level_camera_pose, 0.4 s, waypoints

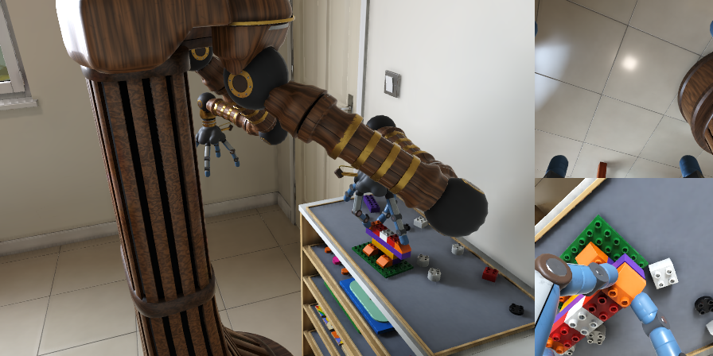R 288 670 1114, 0 100 -1, 91 1 42, 25, tips 0 -21 177, 140 0 161, 0 23 177, -132 -1 169. L -277 753 1807, 0 100 -1, 99 0 -11, 195, tips 0 110 179, 110 0 179, 0 -110 179, -110 0 179. Base. Camera 767, -2 42 91, 100 4 0
R572668529500600499591501542025t500500500i500500500m500500500r500500500 L431688702500600499599500489195t500500500i500500500m500500500r500500500 B500500500

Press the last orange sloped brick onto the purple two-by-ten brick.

R572670529500600499591501542010t500526483m500463474r498500498
